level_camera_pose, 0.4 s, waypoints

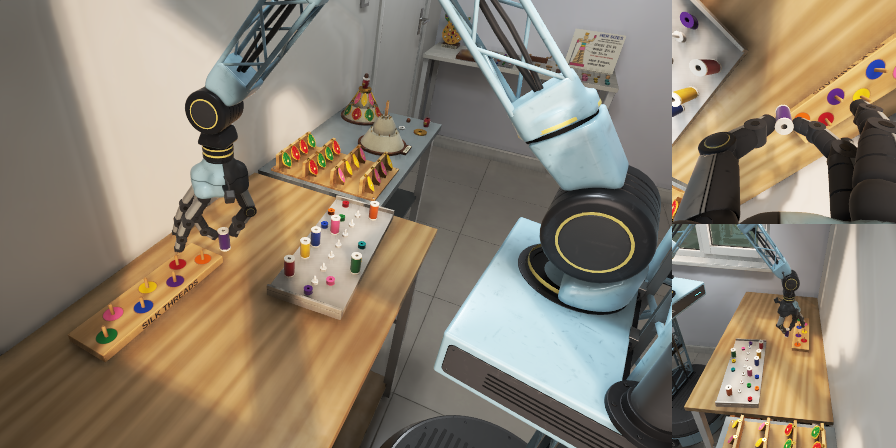R -212 581 770, -3 100 -2, -93 -4 -36, 20, tips 0 -23 175, 30 95 176, 0 20 178, -30 95 176. Camera 713, 4 58 81, 100 -6 0
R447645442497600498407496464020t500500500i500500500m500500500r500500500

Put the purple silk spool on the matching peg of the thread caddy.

R426647431497600499402496479005t500509497m500486495
